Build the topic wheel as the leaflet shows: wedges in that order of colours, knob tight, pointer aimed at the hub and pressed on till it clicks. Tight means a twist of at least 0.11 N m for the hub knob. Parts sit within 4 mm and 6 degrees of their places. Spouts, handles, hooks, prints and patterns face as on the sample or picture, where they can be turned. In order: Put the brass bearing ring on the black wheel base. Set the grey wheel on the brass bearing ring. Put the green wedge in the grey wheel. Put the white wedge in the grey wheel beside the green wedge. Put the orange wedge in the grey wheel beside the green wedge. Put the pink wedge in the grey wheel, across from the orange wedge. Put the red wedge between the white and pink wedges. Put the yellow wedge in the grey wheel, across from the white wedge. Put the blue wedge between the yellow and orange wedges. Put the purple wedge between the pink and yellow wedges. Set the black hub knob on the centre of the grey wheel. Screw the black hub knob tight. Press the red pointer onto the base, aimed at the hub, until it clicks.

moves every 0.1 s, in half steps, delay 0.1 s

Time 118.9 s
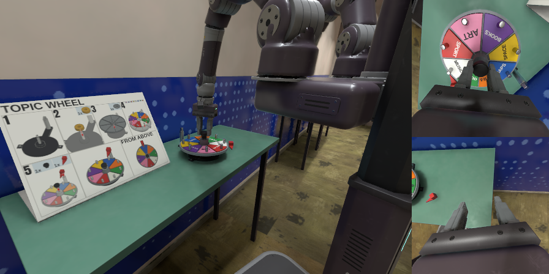C519 R586546525444578527543499590062e619440477 L501567453499600500417499556033e515448425

L500502497498602499500
L500502497498604499500
L500502497498604499500
L498502499498606499500
L498502499498606499500
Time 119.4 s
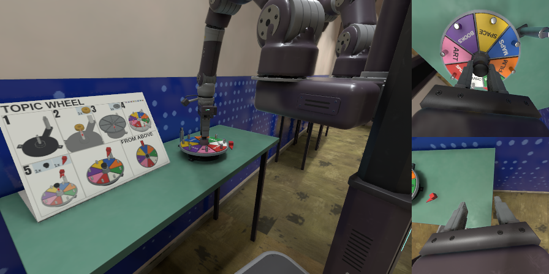C519 R586546525444578527543499590062e619440477 L501567452499600501500499600033e515448425

L498502499497604500500
L498502499497602500500
L498502499497596500518
L498502499499560502500
hold
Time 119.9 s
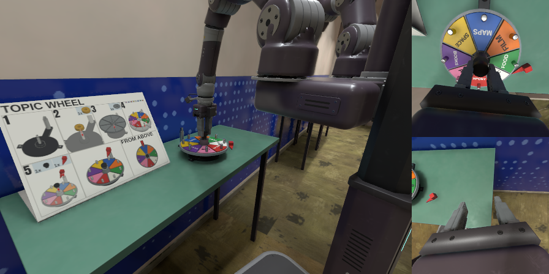C519 R586546525444578527543499590062e619440477 L501567452500600500580500560051e514448425

hold
hold
L501500498500500500500
hold
hold
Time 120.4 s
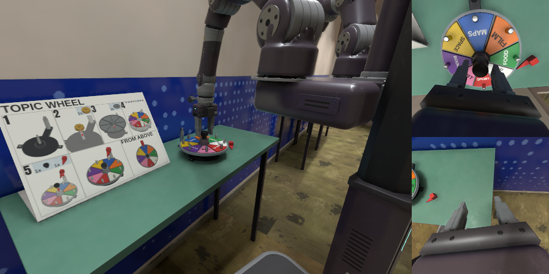C519 R586546525444578527543499590062e619440477 L501567452499600500582501557051e515448425

L498502499500454500500
L498502499500410500500
L501500498502396501500
L501500498502394501500
L501502498502394501500
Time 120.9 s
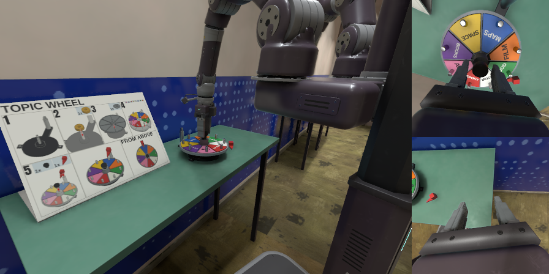C519 R586546525444578527543499590062e619440477 L501567453499600500523500597051e515448425

L500502497500394500500
L500500497500394500500
L501500498500394500500
L501502498500394500500
L501502498502396501500
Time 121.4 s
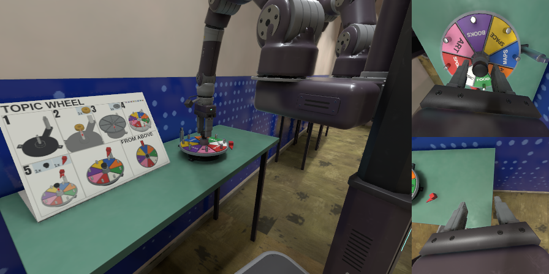C519 R586546525444578527543499590062e619440477 L501567452500600500430500572051e514448425

L500502497500392503500
L501500498500394500500
L501500498500394500500
L498502499502394501500
L500502500502396501500
